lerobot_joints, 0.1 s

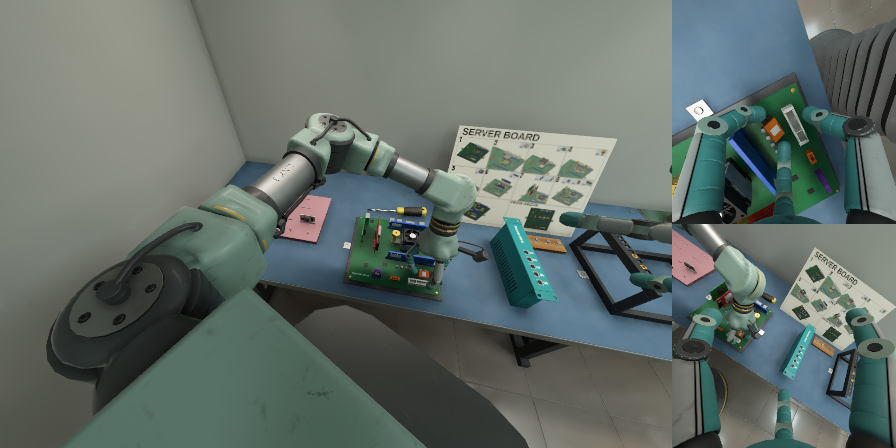R joints 78 47 -36 136 -133 106 -76, 456 -132 372, 60 54 -60, 60 -79 -11, 142, tips 0 -82 147, 71 41 147, -71 41 147. L joints 89 20 -107 90 127 -82 120, 469 37 43, -20 -15 -97, -83 -50 25, 49, tips 0 33 147, 28 -16 146, -28 -16 146. Torso joints 366. Base. Head 38 48. Camera 89 47 579, 52 41 -75, 61 -79 0
{"right_j1.pos": 77.7, "right_j2.pos": 47.3, "right_j3.pos": -35.6, "right_j4.pos": 135.7, "right_j5.pos": -133.4, "right_j6.pos": 106.4, "right_j7.pos": -76.5, "right_grip.pos": 100, "right_thumb_x.pos": 0.0, "right_thumb_y.pos": -81.8, "right_thumb_z.pos": 146.7, "right_index_x.pos": 70.7, "right_index_y.pos": 40.8, "right_index_z.pos": 146.7, "right_middle_x.pos": -70.7, "right_middle_y.pos": 40.8, "right_middle_z.pos": 146.7, "left_j1.pos": 89.2, "left_j2.pos": 19.7, "left_j3.pos": -106.9, "left_j4.pos": 90.1, "left_j5.pos": 127.0, "left_j6.pos": -81.7, "left_j7.pos": 120.4, "left_grip.pos": 34, "left_thumb_x.pos": 0.0, "left_thumb_y.pos": 32.6, "left_thumb_z.pos": 146.7, "left_index_x.pos": 27.9, "left_index_y.pos": -15.7, "left_index_z.pos": 146.3, "left_middle_x.pos": -28.1, "left_middle_y.pos": -15.9, "left_middle_z.pos": 146.3, "t1.pos": 366.0, "forward.pos": 0.0, "left.pos": 0.0, "turn_left.pos": 0.0, "pan.pos": 37.8, "tilt.pos": 48.2}

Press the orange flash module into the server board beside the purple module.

{"right_j1.pos": 77.7, "right_j2.pos": 47.3, "right_j3.pos": -35.6, "right_j4.pos": 135.7, "right_j5.pos": -133.4, "right_j6.pos": 106.4, "right_j7.pos": -76.5, "right_grip.pos": 100, "right_thumb_x.pos": 0.0, "right_thumb_y.pos": -81.8, "right_thumb_z.pos": 146.7, "right_index_x.pos": 70.7, "right_index_y.pos": 40.8, "right_index_z.pos": 146.8, "right_middle_x.pos": -70.7, "right_middle_y.pos": 40.8, "right_middle_z.pos": 146.8, "left_j1.pos": 88.8, "left_j2.pos": 19.6, "left_j3.pos": -106.9, "left_j4.pos": 89.7, "left_j5.pos": 126.4, "left_j6.pos": -81.4, "left_j7.pos": 120.2, "left_grip.pos": 35, "left_thumb_x.pos": 0.0, "left_thumb_y.pos": 32.4, "left_thumb_z.pos": 146.2, "left_index_x.pos": 28.6, "left_index_y.pos": -15.7, "left_index_z.pos": 146.2, "left_middle_x.pos": -28.7, "left_middle_y.pos": -16.4, "left_middle_z.pos": 145.9, "t1.pos": 366.0, "forward.pos": 0.0, "left.pos": 0.0, "turn_left.pos": 0.0, "pan.pos": 37.7, "tilt.pos": 48.2}
